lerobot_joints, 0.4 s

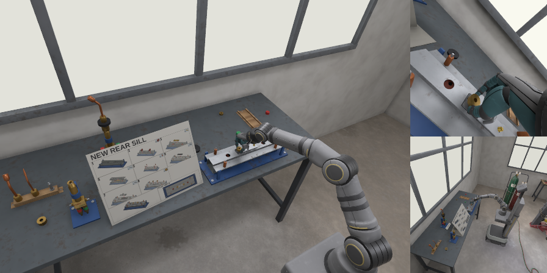R joints 8 45 23 65 -29 37 22, 674 64 96, 1 3 -100, 100 -1 1, 12, tips 11 22 105, 14 55 105, 5 38 57. Torso joints 456. Base. Camera 8 671 960, 63 -39 -67, -47 -88 7
{"j1.pos": 7.8, "j2.pos": 44.7, "j3.pos": 22.6, "j4.pos": 65.0, "j5.pos": -28.7, "j6.pos": 37.0, "j7.pos": 22.3, "grip.pos": 15, "thumb_x.pos": 11.1, "thumb_y.pos": 21.9, "thumb_z.pos": 104.7, "index_x.pos": 13.8, "index_y.pos": 54.7, "index_z.pos": 105.0, "middle_x.pos": 5.3, "middle_y.pos": 37.9, "middle_z.pos": 57.2, "t1.pos": 455.6, "forward.pos": 0.0, "left.pos": 0.0, "turn_left.pos": 0.0}

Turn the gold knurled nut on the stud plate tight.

{"j1.pos": 7.7, "j2.pos": 44.7, "j3.pos": 22.6, "j4.pos": 64.9, "j5.pos": -28.7, "j6.pos": 37.1, "j7.pos": 22.4, "grip.pos": 19, "thumb_x.pos": 1.9, "thumb_y.pos": 21.2, "thumb_z.pos": 104.7, "index_x.pos": 21.5, "index_y.pos": 57.1, "index_z.pos": 105.0, "middle_x.pos": 5.2, "middle_y.pos": 37.8, "middle_z.pos": 57.3, "t1.pos": 455.6, "forward.pos": 0.0, "left.pos": 0.0, "turn_left.pos": 0.0}
